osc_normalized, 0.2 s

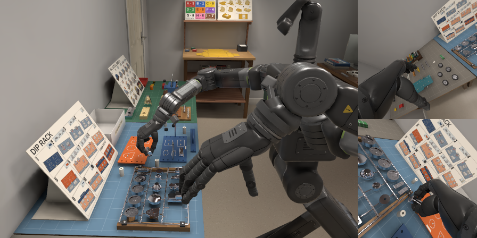R 525 -126 82, 1 0 -100, 92 40 1, 10, tips 15 34 125, 24 58 126, 7 58 126, -10 43 56, -22 42 50. L 305 473 370, 0 0 -100, -100 0 0, 96, tips 15 12 123, 21 -106 124, 4 -106 125, -13 -107 122, -28 -104 102. Base. Camera 365 869 687, 3 -91 -42, -100 -3 0

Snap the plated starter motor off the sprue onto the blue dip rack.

[-0.191, -0.213, 0.010, 0.007, -0.001, -0.213, 1.00, 0.000, 0.000, 0.000, 0.000, 0.000, 0.000, 0.000, 0.000, 0.000, 0.000, 0.000, 0.000, 0.000, 0.000, 0.000, 0.000, 0.000, 0.000, 0.000, 0.000, 0.000, -1.00, 0.000, 0.000, 0.000, 0.000, 0.000, 0.000, 0.000, 0.000, 0.000, 0.000, 0.000, 0.000, 0.000, 0.000, 0.000, 0.000, 0.000, 0.000]
